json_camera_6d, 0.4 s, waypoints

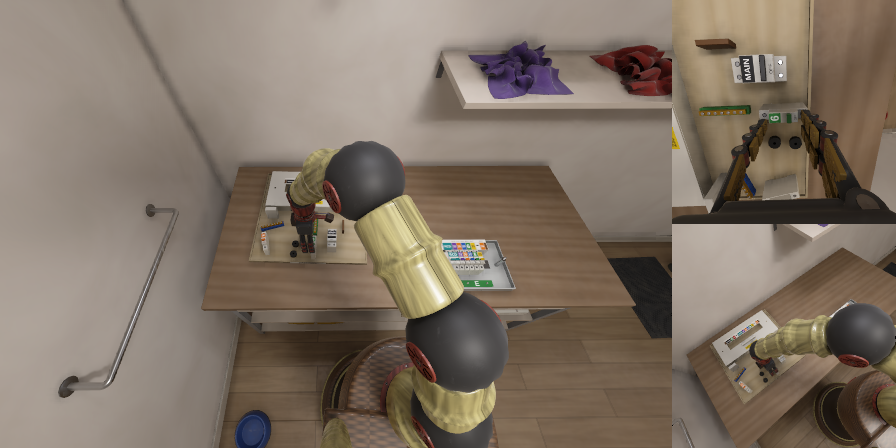R -101 66 979, 0 55 84, -2 84 -55, 56. Base. Camera 1758, 0 -54 -84
{"arm": {"position": [-0.101, 0.066, 0.979], "rotation": [1.000, 0.018, -0.006, -0.019, 0.836, -0.548], "gripper": 0.056}, "base": [0.000, 0.000, 0.000]}

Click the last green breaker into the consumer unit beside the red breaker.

{"arm": {"position": [-0.101, 0.066, 0.980], "rotation": [1.000, 0.018, -0.007, -0.019, 0.836, -0.548], "gripper": 0.033}, "base": [0.000, 0.000, 0.000]}
